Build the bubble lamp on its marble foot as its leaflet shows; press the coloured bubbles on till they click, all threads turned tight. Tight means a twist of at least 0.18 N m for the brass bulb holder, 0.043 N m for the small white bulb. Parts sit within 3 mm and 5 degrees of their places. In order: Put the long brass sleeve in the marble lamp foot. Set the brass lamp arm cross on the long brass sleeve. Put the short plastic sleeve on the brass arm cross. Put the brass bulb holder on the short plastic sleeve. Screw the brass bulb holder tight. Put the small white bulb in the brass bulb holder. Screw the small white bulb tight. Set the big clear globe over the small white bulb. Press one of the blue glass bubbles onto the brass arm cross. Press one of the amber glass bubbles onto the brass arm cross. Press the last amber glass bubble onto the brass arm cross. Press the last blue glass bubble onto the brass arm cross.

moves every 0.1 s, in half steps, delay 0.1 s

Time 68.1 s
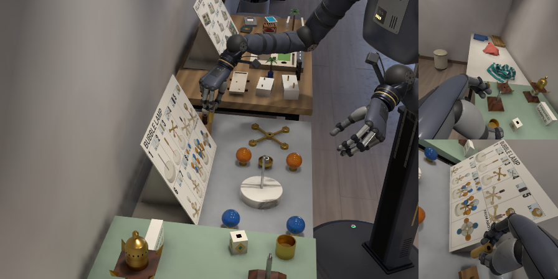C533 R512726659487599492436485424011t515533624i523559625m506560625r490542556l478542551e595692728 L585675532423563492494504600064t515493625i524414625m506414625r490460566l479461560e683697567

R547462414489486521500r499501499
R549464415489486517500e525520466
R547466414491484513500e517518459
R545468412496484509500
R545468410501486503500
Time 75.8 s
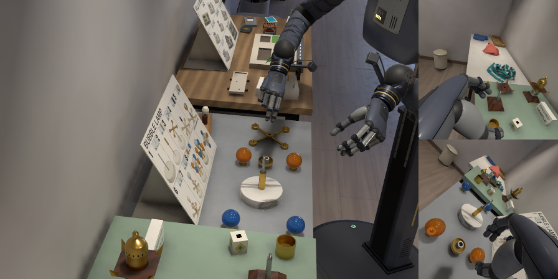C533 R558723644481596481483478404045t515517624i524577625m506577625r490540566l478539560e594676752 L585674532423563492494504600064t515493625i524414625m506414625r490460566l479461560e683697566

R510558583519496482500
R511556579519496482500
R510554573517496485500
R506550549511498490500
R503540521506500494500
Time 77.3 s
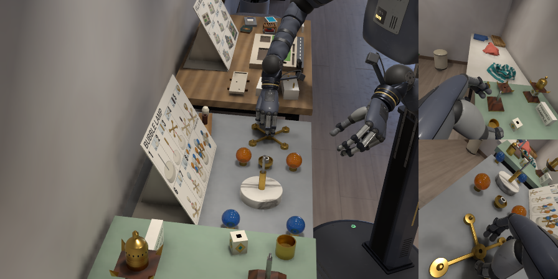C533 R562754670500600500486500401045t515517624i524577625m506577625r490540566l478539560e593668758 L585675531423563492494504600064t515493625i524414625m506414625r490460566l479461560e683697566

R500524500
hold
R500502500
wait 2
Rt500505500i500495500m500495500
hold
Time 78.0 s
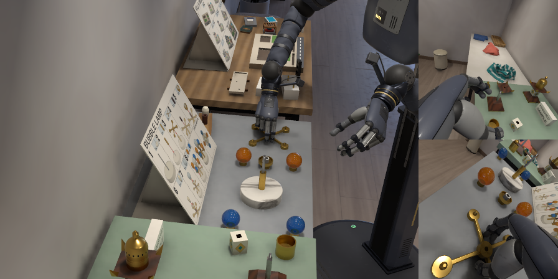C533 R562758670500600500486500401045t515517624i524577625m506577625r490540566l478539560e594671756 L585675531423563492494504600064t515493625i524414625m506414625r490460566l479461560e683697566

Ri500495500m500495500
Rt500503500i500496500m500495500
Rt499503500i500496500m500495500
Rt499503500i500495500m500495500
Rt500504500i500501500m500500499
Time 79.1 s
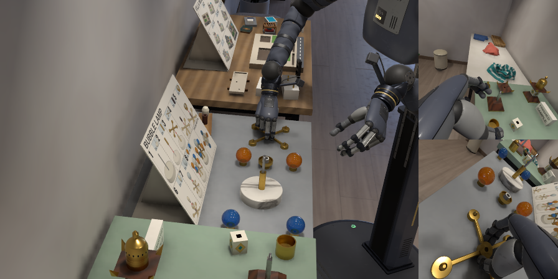C533 R562758670500600500486500401025t515526624i523566625m506566624r490540563l479539557e594671756 L585675531423563492494504600064t515493625i524414625m506414625r490460566l479461560e683697566

hold
Rt502525491i500489497m499488495r500501497l500500498
Rt501522493i500490498m499489496l500500498
Rr500501497l500500498
R500488500l500501498
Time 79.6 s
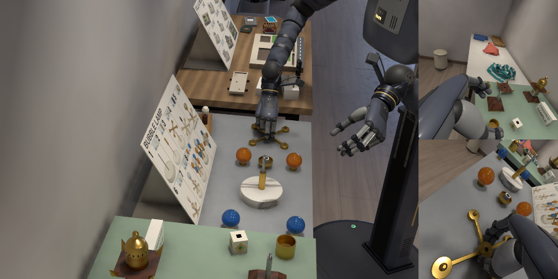C533 R562758670500600500486500401025t515526624i523567625m506566625r490541559l479540554e594671756 L585675531423563492494504600064t515493625i524414625m506414625r490460566l479461560e683697566

R499464497498500499500
R496442481493504503500t501524492i499489496m500487495r500501498l500501499
R495430453490510508500t502528490i499487496m499486494l500501499
R493432431485514512500t503531488i499486495m499484493r500501499
R488440416480518516500t503532487i499486495m499483492
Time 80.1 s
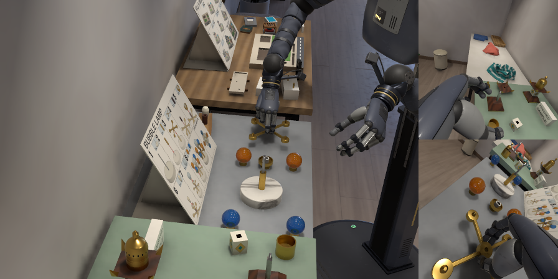C533 R561748665497600496482496402025t514526624i523566625m507566625r490542556l478541551e594669758 L584675532423563492494504600064t515493625i524414625m506414625r490460566l479461560e683697566

R489450411478520515500
R487452410478520515500
R487450410481520514500
R486452407486520510500
R486454405492520505500
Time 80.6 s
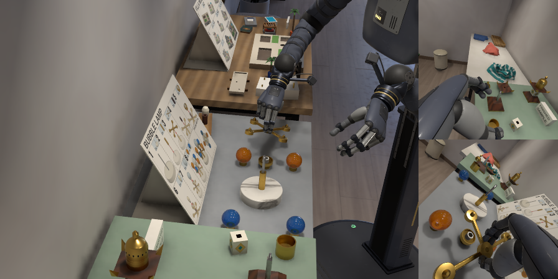C533 R557734641482596480467475409023t513527623i523565625m508566625r490542556l478541551e603685746 L584675532423563492494504600064t515493625i524414625m506414625r490460566l479461560e683697566

R485458402498520499500
R484458401502520494500t505531488
R484460401507522490500
R484462401511522483500e465512363
R483462398514520478500e427484374
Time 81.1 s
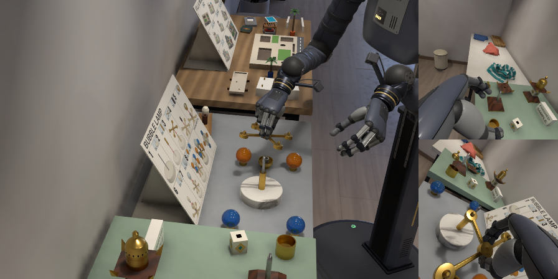C533 R553724617480596481450474417023t514527623i523565625m508566625r490542556l478541551e606699714 L584675531423563492494504600064t515493625i524414625m506414625r490460566l479461560e683697566

R482464400516520479500e405460385
R480466406516520479500e420450388
R485480428513516484500e457460405
R493502455507508490500t506531488e487478444
R500514481503504495500
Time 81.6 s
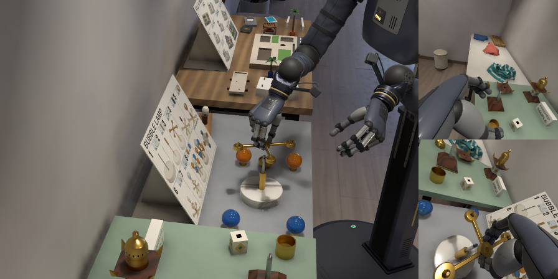C533 R548716589498600499431498428023t514527624i523565625m508566625r490542556l478541551e588691682 L584675531423563492494504600064t515493625i524414625m506414625r490460566l479461560e683697566

hold
R499500502
R499498502
hold
hold
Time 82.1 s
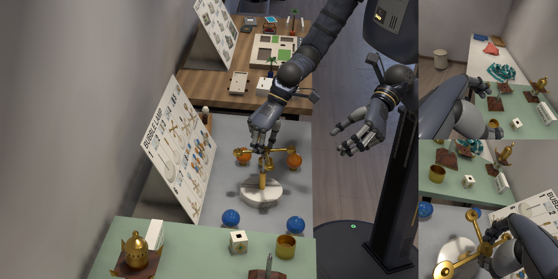C533 R548718587501600500430501429023t516528624i523565625m508565625r490542556l478541551e588690678 L584675532423563492494504600064t515493625i524414625m506414625r490460566l479461560e683697567

R500498500501502503500
R500498500501504503500
R503500499502506501500e496496499
R503500499502506501500e489494502
R501498498501504503500m497483492e487492501
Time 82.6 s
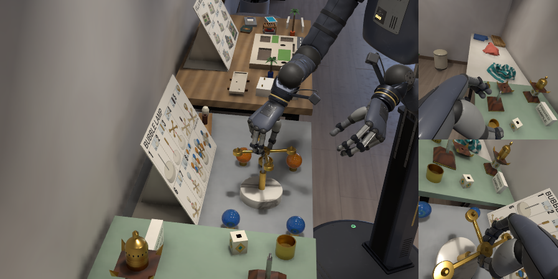C533 R548718586500600501428500430023t516528624i523565625m508565625r490542556l478541551e587689678 L584675531423563492494504600064t515493625i524414625m506414625r490460566l479461560e683697567

R500498500501504503500e490494501
R500500500503504502500
R502502501503504502500
R503504499
R502508501
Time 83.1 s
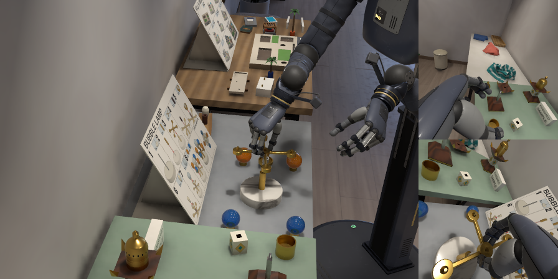C533 R548719586497600503425500434023t516527624i523566625m506565625r490542556l478541551e586688678 L584675531423563492494504600064t515493625i524414625m506414625r490460566l479461560e683697567

R500508500t502531488i500486496
R500508500
R502504501
R502500501
hold
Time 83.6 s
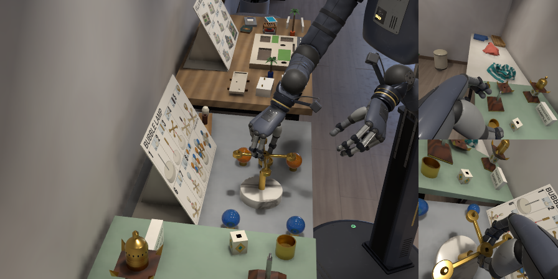C533 R548722586497600503425500434023t516527624i523566625m506565625r490542556l478541551e587689678 L584675531423563492494504600064t515493625i524414625m506414625r490460566l479461560e683697567

hold
R500512500
R500530500
R502542501
R501554503
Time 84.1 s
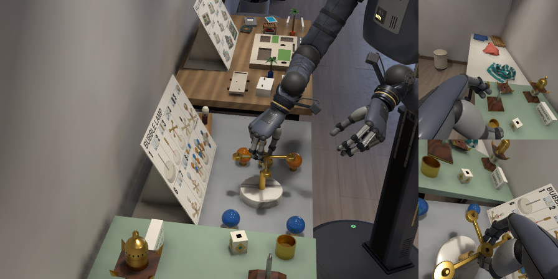C533 R548724586497600502425499434023t516527624i523565625m506565624r490542556l478541551e587689678 L585674532423563492494504600064t515493625i524414625m506414625r490460566l479461560e683697567

R499540502
R501526503t501531488i499487496m499484493
R502514501
R502510501
hold
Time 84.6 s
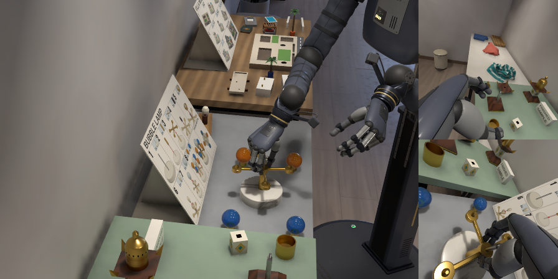C533 R548734586497600503425500434023t515527624i523565625m507565625r490542556l478541551e590691679 L585675531423563492494504600064t515493625i524414625m506414625r490460566l479461560e683697567

hold
R499498502
hold
R499500502t501524492i500490497m498487494
Rt500508498i500497499m499495498
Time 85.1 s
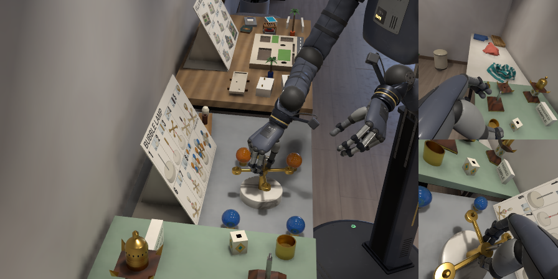C533 R548735586497600503425500434023t515527624i523565625m507565625r490542556l478541551e590691679 L585675531423563492494504600064t515493625i524414625m506414625r490460566l479461560e683697567

Rt500499500i500501500m500501500
Rt500498500i500502500m500502500
Rt500498500i500503500m500503500
Rt500497500i500504500m500504500
Rt500488500i500513500m500512500r500500503l500500503
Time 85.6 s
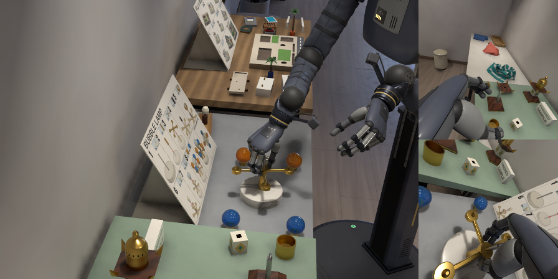C533 R548735586497600503425500434030t515524624i523569625m507569625r490542556l478541551e590691679 L585675531423563492494504600064t515493625i524414625m506414625r490460566l479461560e683697567

Rt500490500i501511500m500513500r500499504l500499503
Ri501506500m499507500r500498507l501498506
Rr500500504l501499503
Rm500498500r500500503l500500503
Rm500499500r500500502l500500502
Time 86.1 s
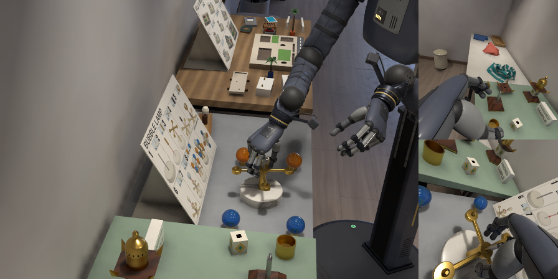C533 R548735586497600503425500434051t515514624i524579625m506580625r490541563l478540557e590691679 L585675531423563492494504600064t515493625i524414625m506414625r490460566l479461560e683697567

Rt500501500
Rr500500502
R500496500l500500501
R502478501r500499501
R498458506499502502500r500499501
R488454533496502507500l501499501
R476460563491500513500
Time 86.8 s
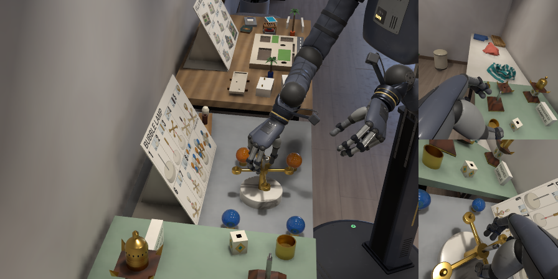C533 R548730586497600503425499434050t515514624i524579625m506580625r490540566l478540559e589691679 L585675531423563492494504600064t515493625i524414625m506414625r490460566l479461560e683697567

R469476585489500517500e493512598
R465490594486500517500
R463496597485500519500
R464498596487500520500
R463498593489500517500
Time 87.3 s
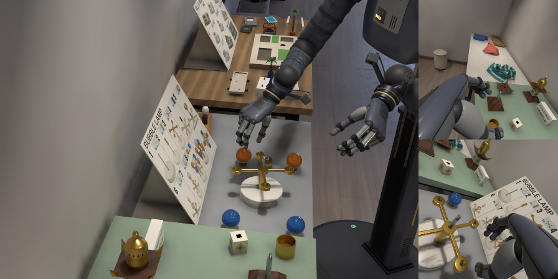C533 R539724608481598491426480436050t515514624i524579625m506580625r490540566l479539560e589693705 L584674532423563492494504600064t515493625i524414625m506414625r490460566l479461560e683697567

R462500595490500512500
R460504594493502507500e505474591
R460506594497502505500e497468584
R459508592499500502500
R460510591501500496500
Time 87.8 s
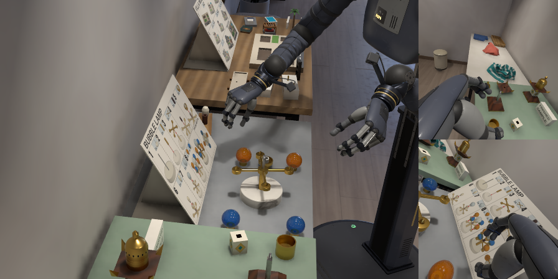C533 R528724634470594484428467438050t515514624i524579625m506580625r490540566l479539560e591688731 L585675532423563492494504600064t515493625i524414625m506414625r490460566l479461560e683697567

R460512591504502491500
R459516592506502487500
R457518591508500484500
R458520590511500483500
R456520589512502482500
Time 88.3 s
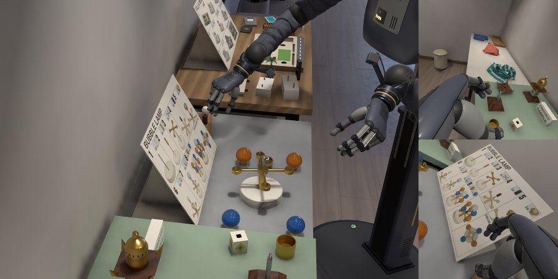C533 R517728659479597488426476437050t515514624i524579625m506580625r490540566l479539560e587674748 L585674532423563492494504600064t515493625i524414625m506414625r490460566l479461560e683697566

R458520587511502479500
R460520584511500479500
R465522575509500482500
R477526550506500487500
R489528524
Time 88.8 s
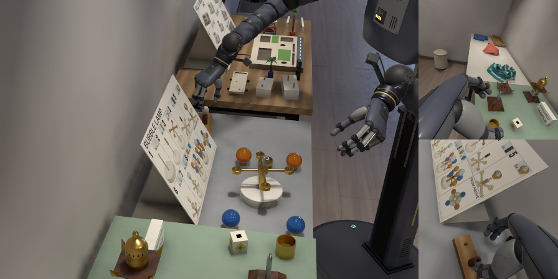C533 R506735683497600498423497436050t515514624i524579625m506580625r490540566l479539560e579661753 L585675531423563492494504600064t515493625i524414625m506414625r490460566l479461560e683697566

R498518506501500498500
R502506501
hold
hold
R501518498t500504500i500496500m500496500
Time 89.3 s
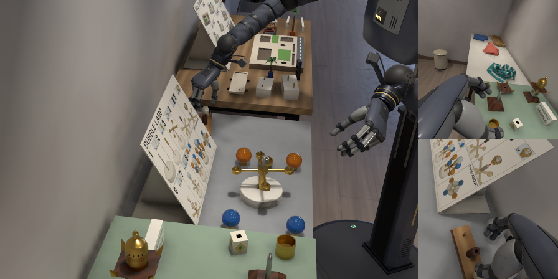C533 R505738686500600500423500436050t515514624i524579625m506580625r490540566l479539560e579662752 L585675531423563492494504600064t515493625i524414625m506414625r490460566l479461560e683697566

R501538496501500498500t500505500i500495500m500495500
R501546496i500495500m500495500
R498542499t500504500i500495500m500495500
R500534500t500503500i500496500m500496500
R500522500t500503500m500497500e497504491
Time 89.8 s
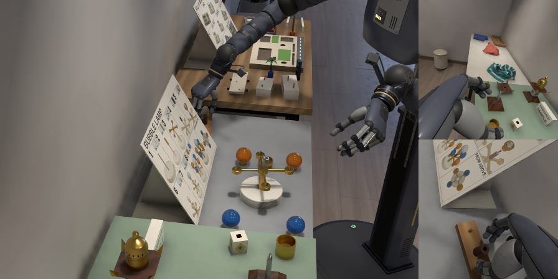C533 R505748686501600500423501436037t515520624i524572625m506572625r490540566l479539560e578666748 L584675531423563492494504600064t515493625i524414625m506414625r490460566l479461560e683697566

R502510501
Rt501513498i499494499m500494498r500501498l500501498
Rt500503500i500498500m500498500r499500500l500500499
R500500500t501513497i499493499m500494498r500500498l500500498
Rt499499501i500499501m500499501r500500501l500500501
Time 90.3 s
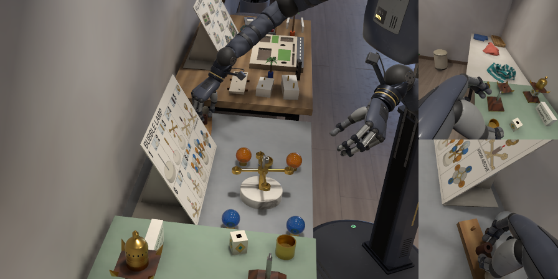C533 R505750686500600500423500436024t516528623i524567625m506567624r490540565l479539559e578667747 L585675531423563492494504600064t515493625i524414625m506414625r490460566l479461560e683697567

Rt499500501i500497501m500497501
Rt499498502i501497501
Rt500502501i500495500m500496501
Rt500504500i500494499m500495500
Rt500505500i500494500m500495500
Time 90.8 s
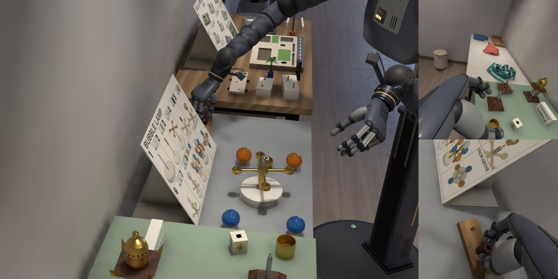C533 R505750686500600500423500436016t515531625i524561626m506563626r490540566l479539560e578667747 L585675531423563492494504600064t515493625i524414625m506414625r490460566l479461560e683697567

Rt500501500i500497500m500499500
Rt501508497i499497498m500496498r500500499l500500499
Rt502517494i498494497m500493496r500500497l500500497
Rt502522492i498491496m499490495l501500497
Rr500500497
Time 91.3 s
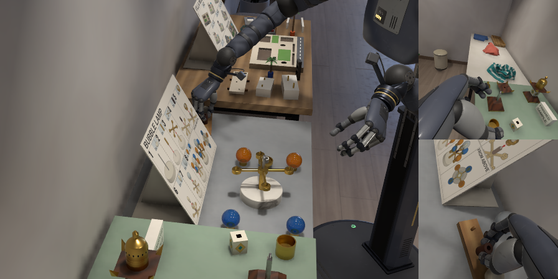C533 R505750686500600500423500436012t515533624i523559625m506561625r490540564l478539558e578667747 L585675531423563492494504600064t515493625i524414625m506414625r490460566l479461560e683697567

Rr500500497l501501498
Rl500500498
Rr500500497l500500498
Rl500500498
R500496500r500501497l500501498
R500476500
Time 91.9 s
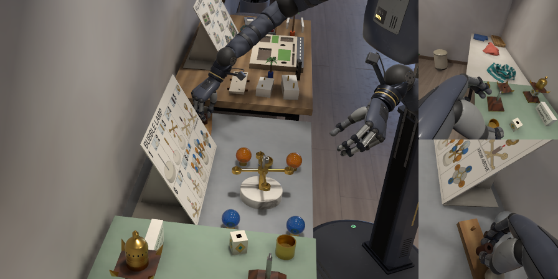C533 R505750686500600500423500436011t515534624i523559625m505561625r490540560l479540554e578667747 L585675531423563492494504600064t515493625i524414625m506414625r490460566l479461560e683697567

R502452497499500502500
R513436477496498507500t501519493r499501498l500501498
R523432453495494511500
R533444431492492516500
R539458418490492520500r500502499
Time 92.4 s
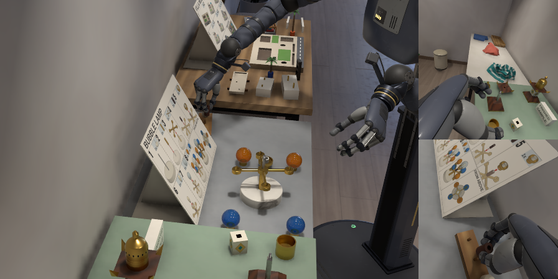C533 R507738681496600498424495435011t515534624i523559625m505561625r490542556l478541551e579663752 L585674532423563492494504600064t515493625i524414625m506414625r490460566l479461560e683697567

R544466411487492520500
R544466411487492520500
R544466411489492521500
R544468411491492518500
R542470410493492514500
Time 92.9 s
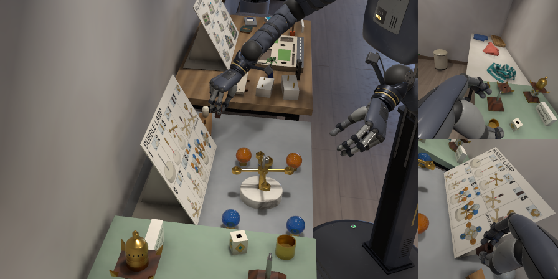C533 R518727657477596486432474431011t515534624i523559625m505561625r490543556l478542551e586673748 L585675532423563492494504600064t515493625i524414625m506414625r490460566l479461560e683697567

R540470409496490509500
R541472408498490503500
R540474406500492500500
R540476406504492498500e477522430
R540478406507490493500
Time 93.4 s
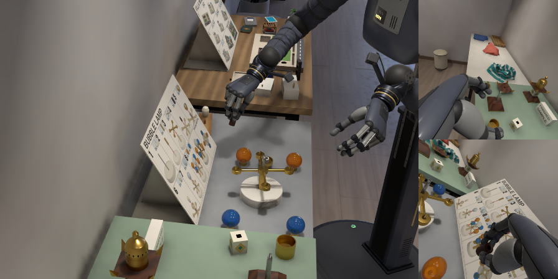C533 R529719631472594481440467427011t515534624i523559625m505561625r490543556l478542551e586684733 L585675532423563492494504600064t515493625i524414625m506414625r490460566l479461560e683697567

R540480406509490487500
R539480404511492483500
R539480404514492483500
R539482404514490483500
R536484409512492482500
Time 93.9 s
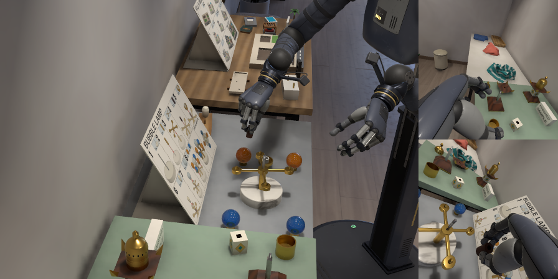C533 R540714608483598487443479421011t515534624i523559625m505561625r490543556l478542551e578686708 L585675532423563492494504600064t515493625i524414625m506414625r490460566l479461560e683697567

R533488416512492482500
R523504443508494488500
R513520473503498495500
R504516493501500498500
hold
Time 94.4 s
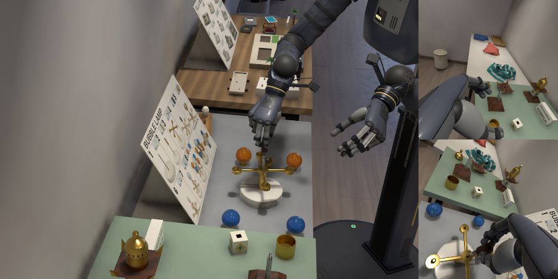C533 R549713587498600497447496415011t515534624i523559625m505561625r490543556l478542551e575683687 L585675531423563492494504600064t515493625i524414625m506414625r490460566l479461560e683697567

hold
hold
R498502499
R498506499503500499500
R499508497
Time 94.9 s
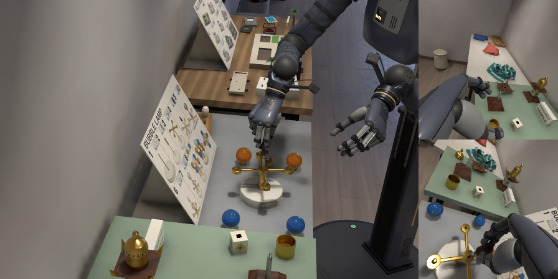C533 R549714587498600497447496415011t515534624i523559625m505561625r490543556l478542551e576683687 L585675531423563492494504600064t515493625i524414625m506414625r490460566l479461560e683697567

R499508497503500499500
R500510500
R500512500
R500512500
R500510500
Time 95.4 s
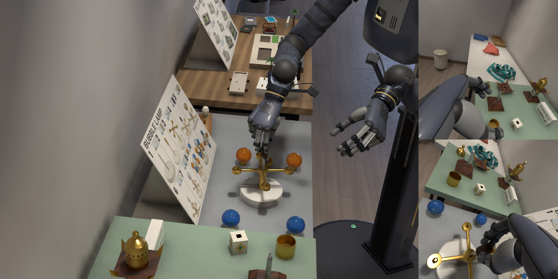C533 R548717587498600499447498415011t515534624i523559625m505561625r490543556l478542551e576683686 L585675531423563492494504600064t515493625i524414625m506414625r490460566l479461560e683697567

hold
hold
R500502500
hold
R502502501
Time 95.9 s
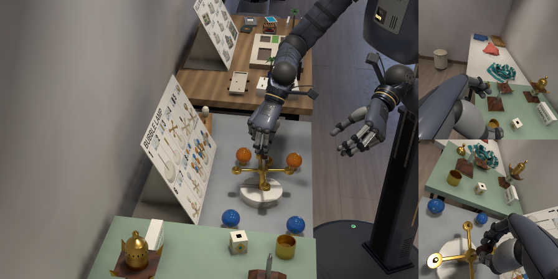C533 R548718586498600499447498415011t515534624i523559625m505561625r490543556l478542551e576684686 L585675531423563492494504600064t515493625i524414625m506414625r490460566l479461560e683697566

R502516501
R499532502
R500536500e505504503
R500532500e503502502
R499524502
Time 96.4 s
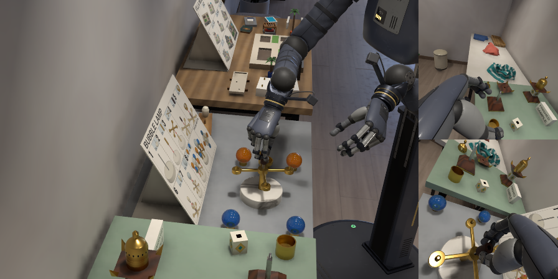C533 R549724587498600499447498415011t515534624i523559625m505561625r490543556l478542551e578685686 L585674531423563492494504600064t515493625i524414625m506414625r490460566l479461560e683697567

R500518500
R500510500
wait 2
Rt500510497i499495499m500494498
Rt500501500i500499500m500499500
Rt500499500i500501500m500501500
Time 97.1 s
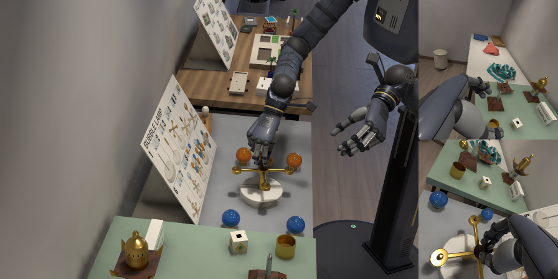C533 R548728587498600499447498415011t515534624i523559625m505561625r490543556l478542551e578685686 L585675531423563492494504600064t515493625i524414625m506414625r490460566l479461560e683697567

Rt500498500i500503500m500503500
Rt500497500i500504500m500504500
Rt500493500i500508500m500507500r500499502l500499501
Rt500485500i500515500m500514500r500498504l500499504
Rt500481500i500520500m501518500r500497505l500499503
